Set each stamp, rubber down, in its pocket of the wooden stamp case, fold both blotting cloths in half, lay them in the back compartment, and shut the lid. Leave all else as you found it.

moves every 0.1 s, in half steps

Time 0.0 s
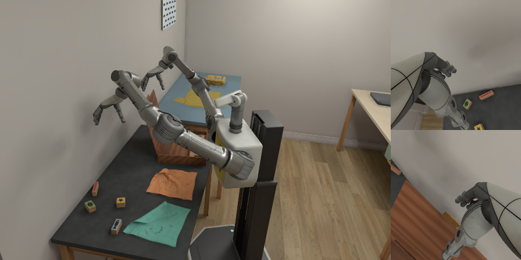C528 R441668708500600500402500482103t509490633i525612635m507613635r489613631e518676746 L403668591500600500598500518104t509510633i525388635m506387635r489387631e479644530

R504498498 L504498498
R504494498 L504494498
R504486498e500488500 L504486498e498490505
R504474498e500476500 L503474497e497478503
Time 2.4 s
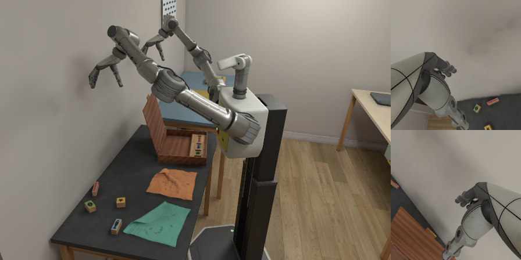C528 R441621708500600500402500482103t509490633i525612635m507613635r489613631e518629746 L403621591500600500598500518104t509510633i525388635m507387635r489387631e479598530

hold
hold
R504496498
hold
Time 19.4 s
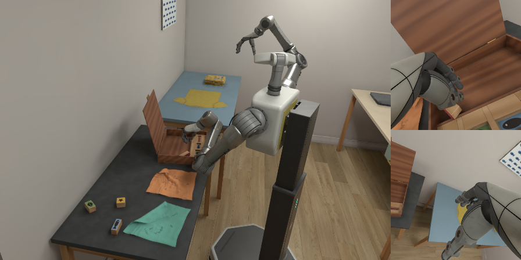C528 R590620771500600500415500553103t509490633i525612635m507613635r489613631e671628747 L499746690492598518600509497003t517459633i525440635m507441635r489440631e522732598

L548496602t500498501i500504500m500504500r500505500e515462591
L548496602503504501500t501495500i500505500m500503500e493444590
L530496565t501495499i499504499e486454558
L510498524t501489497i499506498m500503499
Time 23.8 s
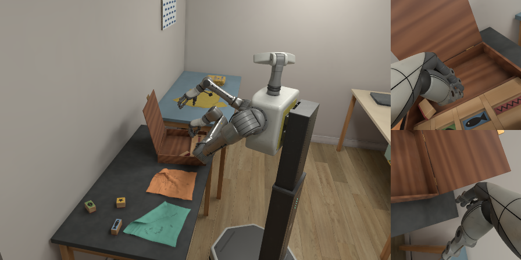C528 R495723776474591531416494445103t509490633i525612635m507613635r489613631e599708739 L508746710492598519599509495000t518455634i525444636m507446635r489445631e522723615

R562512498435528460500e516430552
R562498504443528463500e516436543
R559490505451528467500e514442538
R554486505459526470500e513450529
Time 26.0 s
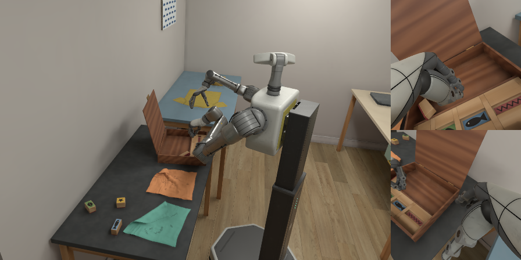C528 R518722774516593468403509478103t509490633i525612635m507613635r489613631e607688753 L508746710492598519599509495000t518455634i525444636m507446635r489445631e522723615

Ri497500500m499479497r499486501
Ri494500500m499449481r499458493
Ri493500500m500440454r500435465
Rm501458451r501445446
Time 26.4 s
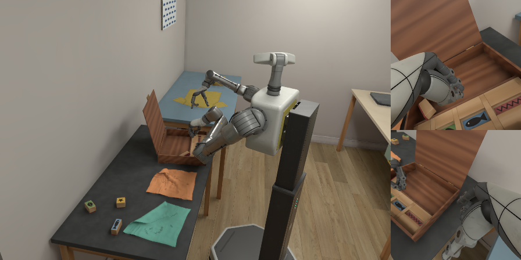C528 R518722774516593468403509478081t509490633i519612635m505563616r487570623e607688753 L508746710492598519599509495000t518455634i525444636m507446635r489445631e522723615

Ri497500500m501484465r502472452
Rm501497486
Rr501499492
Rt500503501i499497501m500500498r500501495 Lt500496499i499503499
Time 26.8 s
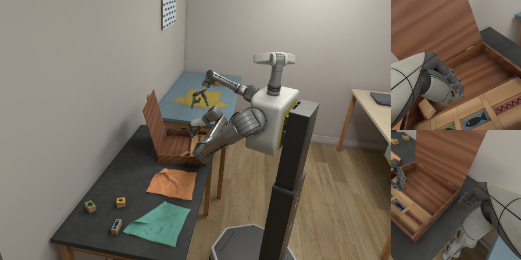C528 R518722774516593468403509478073t509490633i516612634m507547581r490542575e607688753 L508746710492598519599509495000t518455634i525444636m507446635r489445631e522723615

R495500483499500498500t501504501i500497501r500501496 L495496483500504500500t499500500i500499500m500497500r500497501
R484504463497498497500i500497501 L489496463500512500500t498511501i501489501m500488501r500487501
R470510439493496494500 L478496442499520498500t497520501i501483501m501475503r500482501
R459514420492494491500 L471496427499526498500t497521500i500482500m500483500r500479500e452512418
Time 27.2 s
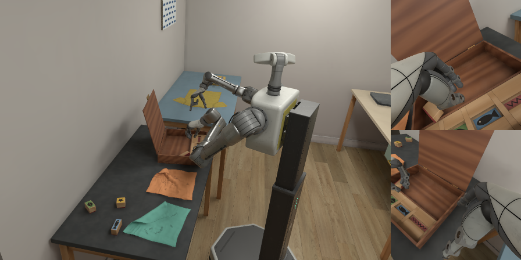C528 R514723768518592466403510477068t509494634i516609635m507547580r489543572e604689752 L506746704494598519599509487012t516464635i526436636m507435637r489434632e518725607

R453518409490494487500 L467494418499528498500i499485499m500486499r500487499e447508405
R451518406490494487500 L467494412497530499500r500493499e448504398
R453518405489494489500 L466494410497532497500e450500393
R455518404489494489500 L466496410498532496500e452494388
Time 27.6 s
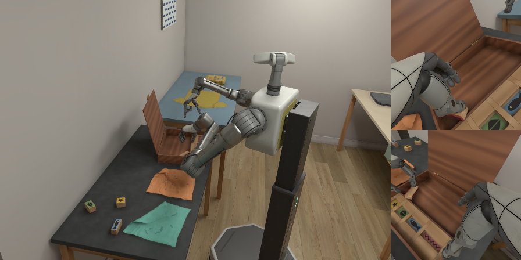C528 R504727748528587460406517471067t509494634i516609635m506547580r489543572e594693747 L499745686499598518594507466040t514477634i525421635m507421636r489421631e507727586

R453518405489494489500 L466494410498532496500e455486384
R451518406488494488500 L466494410498532496500e459476383
R453520405488494488500 L465494408497532499500e463468381
R453518405489494489500 L463494409497532499500e467460381
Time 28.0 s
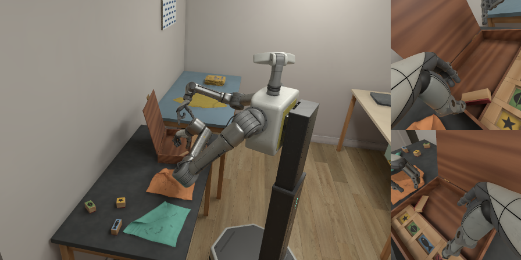C528 R493732726539580454409523464067t509494634i516609635m506547580r489543572e582695739 L491744665505599516582505443041t514478634i525421635m507421636r489421631e499723561

R453520405489494489500 L466494410498532496500e473452381
R453518405489494489500 L466494410498532496500e478442381
R455522404489494489500 L466494410498532496500e481434384
R455522404489494489500 L464492411499532498500e485424389
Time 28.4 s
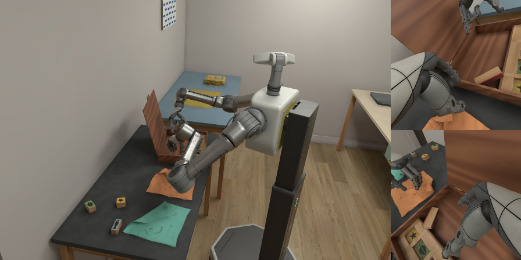C528 R484736709546573450413527459067t509494634i516609635m506547580r489543572e568696729 L484743649510599513568503427041t514478634i525421635m507421636r489421631e494711536

R463530407490494491500 L465494413499532498500
R477540410492494491500 L466494415498530496500
R499554420493496494500 L469494417498528496500
R517564432497498497500 L472494425497528499500
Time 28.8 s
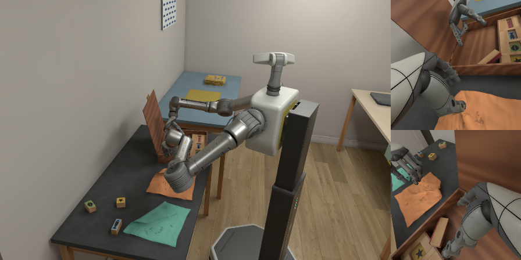C528 R479746688554566447417530453067t509494634i516609635m506547580r489543572e559698717 L476742629514599510548502412041t514478634i525421635m507421636r489421631e492693516

R526560454497500499500 L478494438497524499500
R527546471 L482494453499518498500
R518526486 L488496472499510498500
R508508494 L497498488
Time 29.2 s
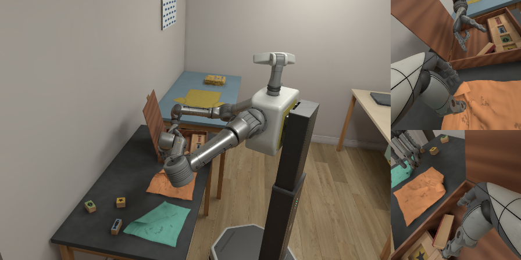C528 R483754683554565447417530453067t509494634i516609635m506547580r489543572e563706714 L473741620516598507538501407041t514478634i525421635m507421636r489421631e492680507

hold
hold
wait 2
R505498502
R506498504 L503498503
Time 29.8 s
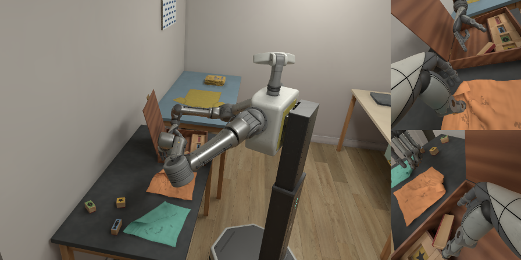C528 R483754683554565447417530453067t509494634i516609635m506547580r489543572e563706714 L473741620516598507538500408041t514478634i525421635m507421636r489421631e492680507

hold
R503498503 L503498503
hold
hold
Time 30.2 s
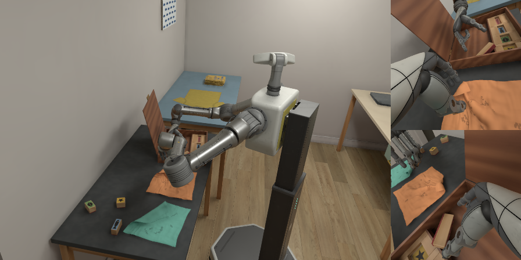C528 R483754683554565447417530453067t509494634i516609635m506547580r489543572e563706714 L473741620516598507538500408041t514478634i525421635m507421636r489421631e492680507

R513514490499500498500
R522530480498498496500
R526540474498498496500
R522538475498498496500
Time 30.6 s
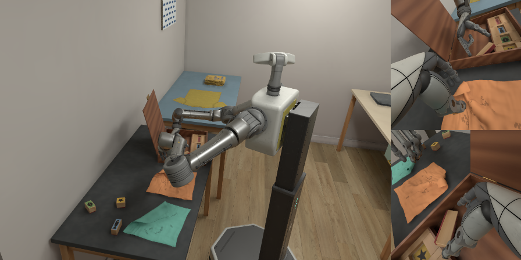C528 R487761679556563447418532452067t509494634i516609635m506547580r489543572e565709712 L473741620516598507538500408041t514478634i525421635m507421636r489421631e492680507

R520530481
R514522487
R514518492
R512516493
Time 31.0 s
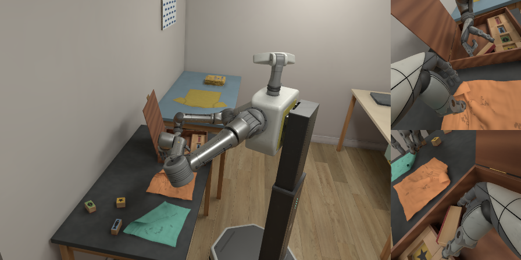C528 R489766676557563447419532451067t509494634i516609635m506547580r489543572e567712711 L473741620516598507538500408041t514478634i525421635m507421636r489421631e492680508

hold
R506502498
Rt500501500
Rt501504500i500497500
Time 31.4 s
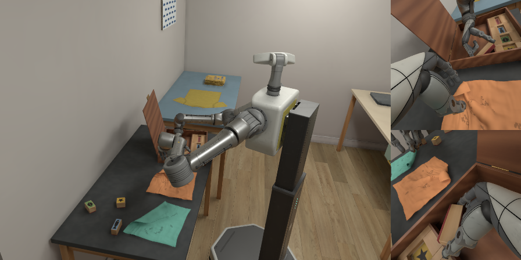C528 R490767676557563447419532451067t509494634i517609635m506547580r489543572e568713710 L473741620516598507538500408041t514478634i525421635m507421636r489421631e492680508

hold
Rt501503500i500496500
Rt500503500i499496500
Rt500503500i499495500
